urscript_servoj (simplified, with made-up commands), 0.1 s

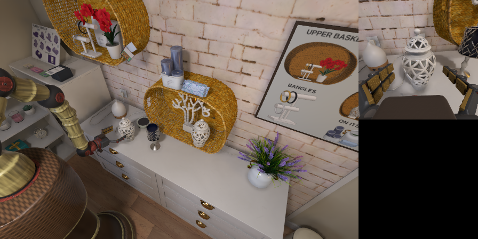R joints -18 51 76 59 23 -81 3, 601 73 141, 96 -10 -27, -10 -99 0, 132. Torso joints 532. Base. Camera 65 -723 1113, 63 33 -70, 47 -88 0
servoj([-0.3168, 0.8905, 1.3348, 1.0368, 0.4085, -1.4071, 0.0530])
rq_move(1)
set_torso([0.532])
set_base([0.000, 0.000, 0.0000])

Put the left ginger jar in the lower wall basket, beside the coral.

servoj([-0.3086, 0.8959, 1.3270, 1.0303, 0.4001, -1.3979, 0.0490])
set_base([0.000, 0.000, -0.0001])
